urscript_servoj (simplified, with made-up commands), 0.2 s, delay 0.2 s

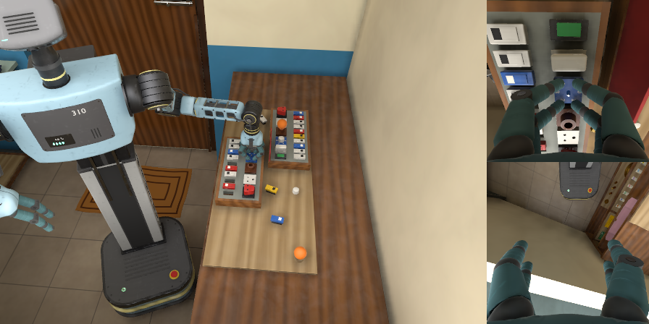R joints 126 44 -101 115 -60 92 159, 379 -134 427, 0 0 -100, 0 100 0, 112, tips 19 -66 131, 19 66 131, -19 66 131, -19 -66 131. L joints -44 3 69 112 -139 94 9, 31 546 75, 0 1 -100, 39 92 1, 10, tips 19 14 129, 19 -13 129, -19 -13 129, -19 13 129. Torso joints 807. Base. Camera 926 226 1132, -62 20 -76, 30 95 0
right: servoj([2.2068, 0.7611, -1.7682, 2.0040, -1.0541, 1.6119, 2.7789])
right: rq_move(0)
right: set_thumb([0.019, -0.066, 0.131])
right: set_index([0.019, 0.066, 0.131])
right: set_middle([-0.019, 0.066, 0.131])
right: set_ring([-0.019, -0.066, 0.131])
left: servoj([-0.7661, 0.0518, 1.2125, 1.9461, -2.4198, 1.6344, 0.1517])
left: rq_move(232)
left: set_thumb([0.019, 0.014, 0.129])
left: set_index([0.019, -0.013, 0.129])
left: set_middle([-0.019, -0.013, 0.129])
left: set_ring([-0.019, 0.013, 0.129])
set_torso([0.807])
set_base([0.000, 0.000, 0.0000])

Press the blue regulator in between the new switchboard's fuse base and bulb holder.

right: servoj([2.2088, 0.7516, -1.7655, 1.9962, -1.0498, 1.6150, 2.7810])
left: servoj([-0.7678, 0.0588, 1.2276, 1.9612, -2.4054, 1.6663, 0.1569])
left: rq_move(121)
left: set_thumb([0.019, 0.038, 0.133])
left: set_index([0.019, -0.039, 0.133])
left: set_middle([-0.019, -0.039, 0.133])
left: set_ring([-0.019, 0.038, 0.133])
set_torso([0.805])
set_base([0.000, 0.000, -0.0001])
